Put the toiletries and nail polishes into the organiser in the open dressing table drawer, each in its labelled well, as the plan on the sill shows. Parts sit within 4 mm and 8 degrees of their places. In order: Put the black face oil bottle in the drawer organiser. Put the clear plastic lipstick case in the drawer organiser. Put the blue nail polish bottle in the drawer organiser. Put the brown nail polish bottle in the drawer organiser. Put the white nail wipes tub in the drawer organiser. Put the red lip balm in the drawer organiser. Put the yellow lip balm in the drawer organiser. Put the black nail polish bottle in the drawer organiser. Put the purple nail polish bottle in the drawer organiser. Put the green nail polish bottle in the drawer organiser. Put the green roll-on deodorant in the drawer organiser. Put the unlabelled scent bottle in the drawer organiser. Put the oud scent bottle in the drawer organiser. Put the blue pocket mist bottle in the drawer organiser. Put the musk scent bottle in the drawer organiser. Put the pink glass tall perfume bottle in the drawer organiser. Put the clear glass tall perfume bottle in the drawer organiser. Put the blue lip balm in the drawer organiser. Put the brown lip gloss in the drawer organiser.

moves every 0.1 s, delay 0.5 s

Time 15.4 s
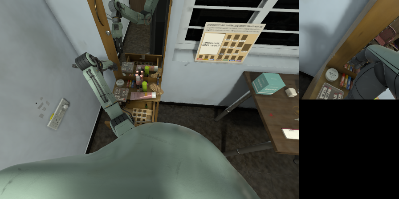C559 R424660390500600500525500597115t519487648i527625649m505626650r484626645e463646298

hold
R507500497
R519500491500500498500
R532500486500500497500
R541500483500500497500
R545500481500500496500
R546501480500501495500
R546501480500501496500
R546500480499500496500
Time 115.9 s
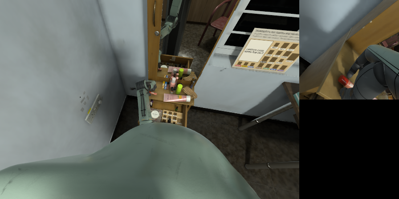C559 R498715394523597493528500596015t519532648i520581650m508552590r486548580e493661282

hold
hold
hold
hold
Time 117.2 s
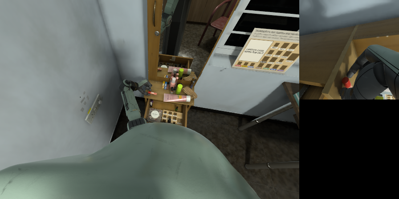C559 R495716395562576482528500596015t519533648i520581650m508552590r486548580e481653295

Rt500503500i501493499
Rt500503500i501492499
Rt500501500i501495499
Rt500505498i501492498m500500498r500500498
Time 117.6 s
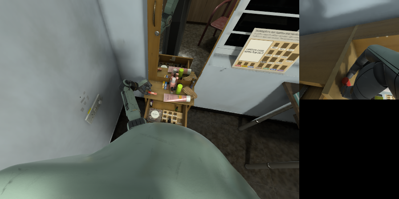C559 R495716395562576482528500596009t519537648i520579650m508552590r486548580e481653295

Rt501511496i502487496m500499496r500500496
Rt501513496i502486496
Rm500500496r500500496
Rt501511497m500500496r500500497
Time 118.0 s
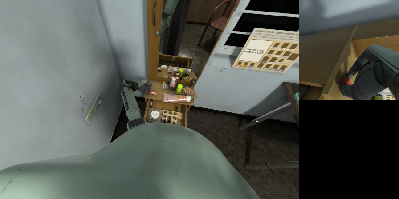C559 R495716395562576482528499596005t520540649i521575651m508552590r486548580e481653295

Rm500500496r500500497
Rm500500496r500501497
hold
R500501498m500500496r500501497
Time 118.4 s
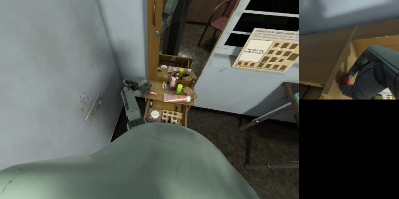C559 R495716395562576482528499596003t520541648i521574650m508552587r486548577e481653295

R500498494500499502500
R501494489500497504500m500501497r500501497
R502490483501495506500t501508498i502491497m500501498
R502487479501494508500t500507498i501492498m500501498r500501498
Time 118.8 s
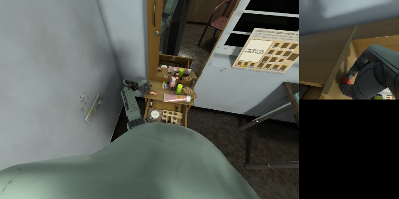C559 R495716395562576482528499596003t520541648i521574651m508552582r486548573e481653295

R502487477501494509500t501508498i502491498m500501499r500501499
R502491475501492512500t501510497i501490497m500501499r500501499
R503495473501491515500t501511497i502488496
R505497472501490517500t501512496i501487496
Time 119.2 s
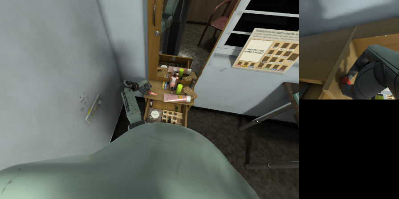C559 R495715392560578484526500597003t520541648i521573650m508552578r486550569e483656290

R505501472501489519500t501513496i502488496
R505505473500489521500
R505508476499489521500
R506509478499489520500
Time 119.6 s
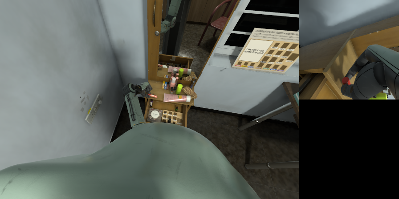C559 R495710383549587492515501599004t520540648i521573651m508554576r486551567e490663275

R506510479499489520500
R505510479497489520500
R505511479496489520500
R506512478495489521500
